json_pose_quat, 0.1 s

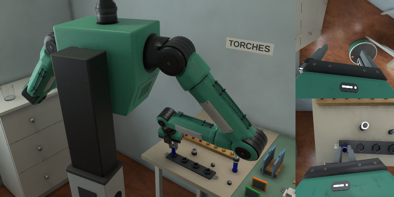R 275 -159 851, 33 -2 -94, -5 -100 0, 19. L 453 479 993, 0 0 -100, 0 -100 0, 110. Base. Camera -763 -580 1661, 79 42 -44, 45 -89 -4
{"right": {"position": [0.275, -0.159, 0.851], "rotation": [0.004, 0.986, -0.025, 0.166], "gripper": 0.019}, "left": {"position": [0.453, 0.479, 0.993], "rotation": [0.001, 1.000, 0.000, -0.001], "gripper": 0.110}, "base": [0.000, 0.000, 0.000]}

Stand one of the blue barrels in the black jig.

{"right": {"position": [0.275, -0.160, 0.849], "rotation": [0.000, 0.986, -0.025, 0.165], "gripper": 0.034}, "left": {"rotation": [0.001, 1.000, 0.000, -0.002]}}
